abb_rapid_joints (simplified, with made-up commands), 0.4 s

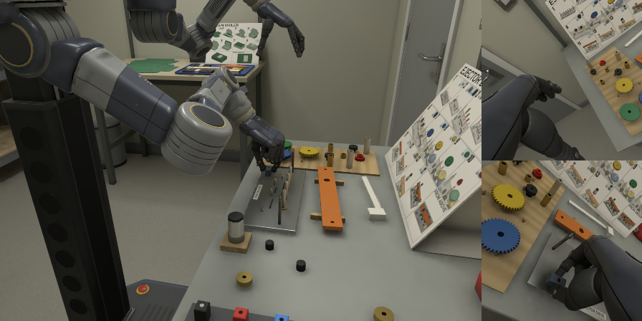R joints -3 61 -90 93 24 -95 95, 411 93 30, 0 0 -100, 100 -3 0, 5, tips 15 33 124, 16 60 126, 7 45 63, -10 43 56, -22 42 51. L joints 87 77 -51 117 79 -97 21, 392 363 272, 0 0 -100, -100 0 0, 96, tips 15 12 123, 21 -106 124, 4 -106 125, -13 -107 122, -28 -104 102. Torso joints 567. Base. Camera 545 -718 426, -22 88 -42, 97 24 -2
T_ROB_R: MoveAbsJ [-2.7,60.8,-90.5,93.4,23.7,-95.4,95.3], v10, fine, tool0;
T_ROB_R: g_MoveTo 4.8;
T_ROB_R: Set_thumb [14.7,32.6,124.2];
T_ROB_R: Set_index [16.2,59.9,125.6];
T_ROB_R: Set_middle [6.6,44.8,62.6];
T_ROB_R: Set_ring [-10.1,43.3,55.9];
T_ROB_R: Set_little [-22.0,42.0,51.2];
T_ROB_L: MoveAbsJ [86.5,76.7,-51.0,116.6,79.2,-96.5,20.6], v10, fine, tool0;
T_ROB_L: g_MoveTo 96.0;
T_ROB_L: Set_thumb [15.1,12.0,123.1];
T_ROB_L: Set_index [21.1,-105.7,124.2];
T_ROB_L: Set_middle [4.0,-106.2,125.3];
T_ROB_L: Set_ring [-12.5,-106.9,121.5];
T_ROB_L: Set_little [-28.1,-104.4,102.2];
Set_torso [567.3];
Set_base [0.0,0.0,0.0];

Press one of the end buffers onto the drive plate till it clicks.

T_ROB_R: MoveAbsJ [-1.7,62.3,-88.6,95.9,25.3,-97.7,93.7], v60, fine, tool0;
T_ROB_R: g_MoveTo 12.2;
T_ROB_R: Set_thumb [14.7,27.3,124.2];
T_ROB_R: Set_index [15.2,65.7,125.6];
T_ROB_R: Set_middle [6.6,43.7,69.0];
T_ROB_R: Set_ring [-10.1,41.6,61.1];
T_ROB_R: Set_little [-21.4,40.3,55.4];
Set_base [-0.2,-0.3,0.0];
